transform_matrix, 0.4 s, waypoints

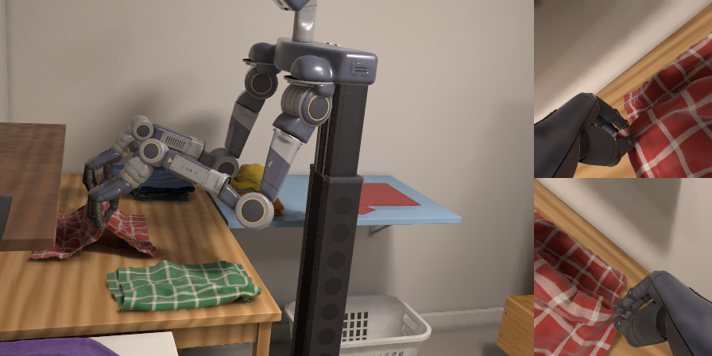R 582 -186 916, 8 0 -100, 100 2 8, 0, tips 15 43 122, 20 56 126, 4 53 125, -13 48 122, -27 50 109. L 576 96 917, 8 0 -100, -100 -2 -8, 0, tips 20 -44 123, 23 -57 127, 4 -46 122, -13 -47 122, -28 -49 109. Base. Camera 625 1622 1493, -30 -92 -27, -96 28 9
right matrix: -0.021 0.997 0.078 0.582 1.000 0.021 0.001 -0.186 -0.001 0.078 -0.997 0.916; gripper: 0.000; thumb: 0.015 0.043 0.122; index: 0.020 0.056 0.126; middle: 0.004 0.053 0.125; ring: -0.013 0.048 0.122; little: -0.027 0.050 0.109
left matrix: 0.018 -0.996 0.084 0.576 -1.000 -0.018 0.002 0.096 -0.001 -0.084 -0.996 0.917; gripper: 0.000; thumb: 0.020 -0.044 0.123; index: 0.023 -0.057 0.127; middle: 0.004 -0.046 0.122; ring: -0.013 -0.047 0.122; little: -0.028 -0.049 0.109
base: 0.000 0.000 0.000

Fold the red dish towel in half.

right matrix: -0.022 0.996 0.085 0.581 1.000 0.021 0.005 -0.186 0.003 0.085 -0.996 0.920; thumb: 0.019 0.069 0.109; index: 0.020 0.034 0.117; middle: 0.005 0.044 0.121; little: -0.027 0.049 0.109
left matrix: 0.019 -0.996 0.089 0.576 -1.000 -0.019 0.003 0.096 -0.001 -0.089 -0.996 0.922; thumb: 0.019 -0.071 0.108; index: 0.019 -0.035 0.116; middle: 0.005 -0.044 0.121
